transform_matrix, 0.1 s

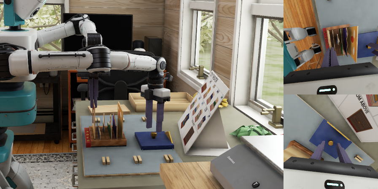R 604 -43 75, 0 0 -100, 47 -88 0, 50. L 364 25 157, 0 -2 -100, 100 -4 0, 3. Base. Camera 214 -1630 585, 20 95 -22, 98 -20 3
right matrix: 0.885 0.466 -0.003 0.604 0.466 -0.885 -0.002 -0.043 -0.004 0.000 -1.000 0.075; gripper: 0.050
left matrix: 0.042 0.999 0.001 0.364 0.999 -0.042 -0.024 0.025 -0.024 0.002 -1.000 0.157; gripper: 0.003
base: 0.000 0.000 0.000

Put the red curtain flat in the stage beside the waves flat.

right matrix: 0.882 0.472 -0.002 0.604 0.472 -0.882 -0.002 -0.043 -0.003 0.001 -1.000 0.069; gripper: 0.052
left matrix: 0.042 0.999 0.001 0.364 0.999 -0.042 -0.024 0.025 -0.024 0.002 -1.000 0.155; gripper: 0.000
